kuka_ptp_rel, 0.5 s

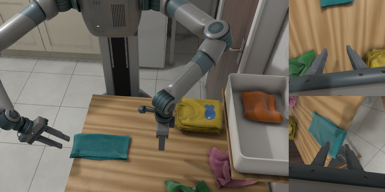R joints 75 46 -100 79 132 -54 -5, 643 -196 59, -6 70 -71, 23 -69 -69, 47. L joints 99 35 -116 85 101 -71 -47, 676 249 127, -3 0 -100, -100 7 3, 62. Torso joints 725. Base. Camera 1388 198 1184, -68 -2 -74, -2 100 -1

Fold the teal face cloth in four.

R: PTP_REL {A1 -6.75, A2 3.71, A3 2.56, A4 3.67, A5 8.30, A6 7.94, A7 2.81}
R: GRIP(50.1)
L: PTP_REL {A1 0.79, A2 3.77, A3 -0.70, A4 2.28, A5 -1.37, A6 0.93, A7 -1.23}
L: GRIP(66.2)
